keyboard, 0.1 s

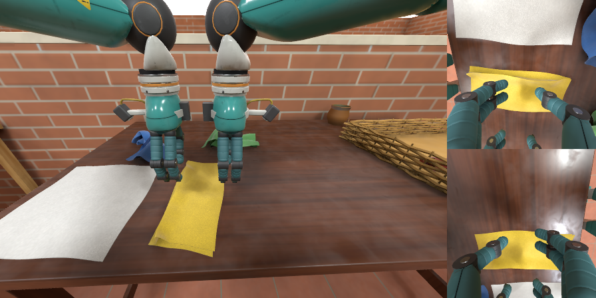R 10 184 259, 0 100 0, 1 0 -100, 43, tips 0 -31 145, 12 30 147, -12 30 147. L -102 184 263, 0 100 0, -2 0 100, 44, tips 0 31 146, 12 -30 147, -12 -30 147. Base. Head 0 29. Camera 259, 0 48 88, 100 0 0

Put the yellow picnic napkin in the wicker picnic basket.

R> a2 f5 L> a1 f5 s1
